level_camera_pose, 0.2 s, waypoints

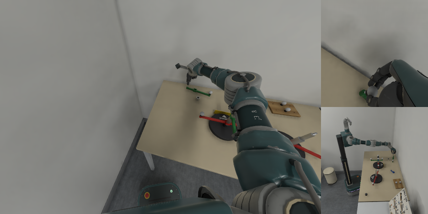R 214 554 675, 0 100 -1, 29 1 96, 16, tips 14 30 124, 24 60 126, 6 63 125, -10 43 56, -22 42 51. Base. Head -8 52. Camera 629, 0 79 61, 100 0 0
R553639419500600499529501596016t500500500i500500500m500500500r500500500l500500500 B500500500 E500500

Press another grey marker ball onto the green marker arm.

R553639419500600500529500596002t504527489i497485495m500486494
